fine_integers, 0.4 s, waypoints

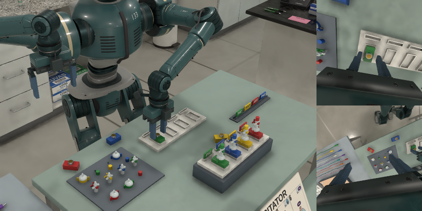R 320 -358 289, 0 0 -100, 0 100 0, 110. L 423 -43 48, 0 -1 -100, -20 98 -1, 42. Base. Camera 1382 -754 946, -67 50 -55, 59 81 1
32022,-35826,28943,2,-31416,16,11000,42282,-4311,4843,-3153,31252,-107,4171,0,0,0

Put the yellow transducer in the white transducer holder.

32028,-35817,28944,2,-31415,18,11000,45976,1825,6369,-7442,30490,-112,4179,-18,8,0
